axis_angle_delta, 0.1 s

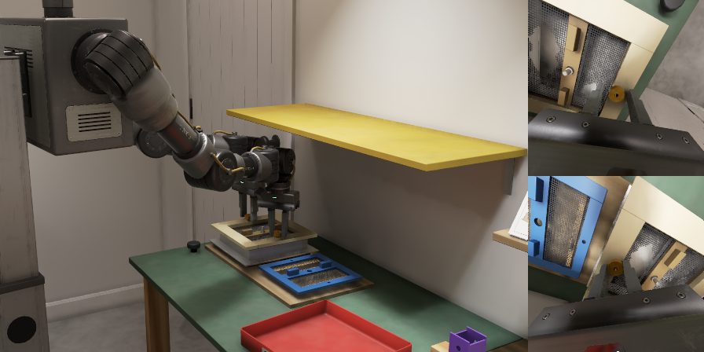R 618 -56 856, 0 0 -100, -52 85 0, 26. L 636 116 860, -1 0 -100, -3 100 0, 41. Base. Camera -462 -1445 1456, 58 78 -24, 80 -60 0

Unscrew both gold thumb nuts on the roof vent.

right position: 0.0 0.1 0.1; rotation: 0.00 0.00 1.00 22.2; gripper: 0.1
left position: 0.1 0.1 0.1; rotation: -0.02 -0.01 -1.00 24.8
